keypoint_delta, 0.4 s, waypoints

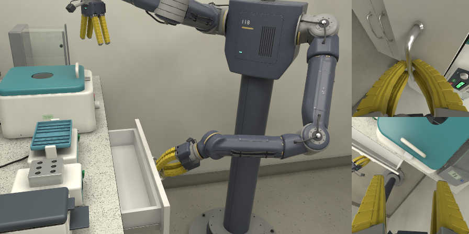R -309 281 1300, 0 100 0, -67 0 74, 110. L -38 698 1048, -83 54 13, -55 -82 -14, 7. Camera 729, 1 42 91, 100 -4 0

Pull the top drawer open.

R500500500500500501500499501 L646499539503505502496494500
